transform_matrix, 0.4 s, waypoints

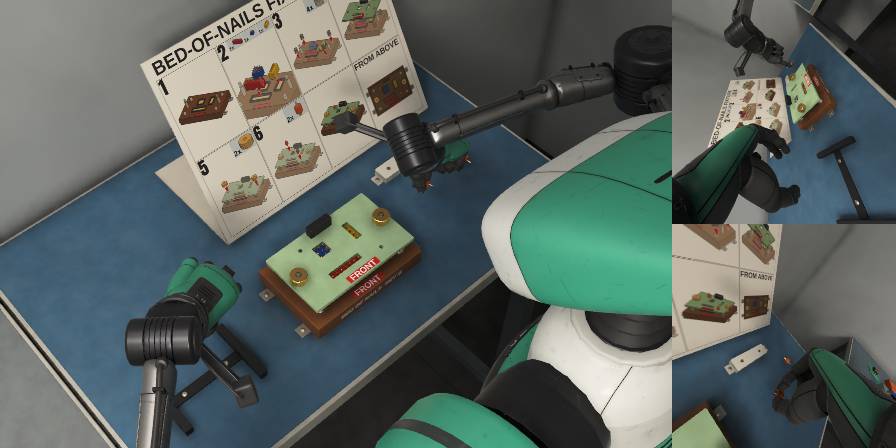R 434 -244 71, 1 -3 -100, 28 -96 3, 2, tips 15 34 125, 16 56 126, 6 45 63, -10 43 56, -22 42 51. L 463 164 140, 44 1 -90, -17 98 -7, 46, tips 15 -17 124, 24 -78 126, 6 -78 126, -10 -40 66, -22 -39 60. Camera -102 498 1156, 42 -43 -80, -73 -68 -1
right matrix: 0.961 0.275 0.009 0.434 0.275 -0.961 -0.029 -0.244 0.000 0.031 -1.000 0.071; gripper: 0.002; thumb: 0.015 0.034 0.125; index: 0.016 0.056 0.126; middle: 0.006 0.045 0.063; ring: -0.010 0.043 0.056; little: -0.022 0.042 0.051
left matrix: -0.880 -0.171 0.443 0.463 -0.184 0.983 0.013 0.164 -0.438 -0.070 -0.896 0.140; gripper: 0.046; thumb: 0.015 -0.017 0.124; index: 0.024 -0.078 0.126; middle: 0.006 -0.078 0.126; ring: -0.010 -0.040 0.066; little: -0.022 -0.039 0.060

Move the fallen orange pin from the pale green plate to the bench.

right matrix: 0.997 0.076 0.006 0.429 0.076 -0.997 -0.030 -0.268 0.003 0.031 -1.000 0.034; gripper: 0.000; thumb: 0.017 0.045 0.122; index: 0.018 0.046 0.122; middle: 0.006 0.044 0.064; little: -0.022 0.042 0.050
left matrix: -0.880 -0.171 0.444 0.463 -0.184 0.983 0.013 0.164 -0.438 -0.070 -0.896 0.140; thumb: 0.014 -0.016 0.125; ring: -0.010 -0.040 0.065
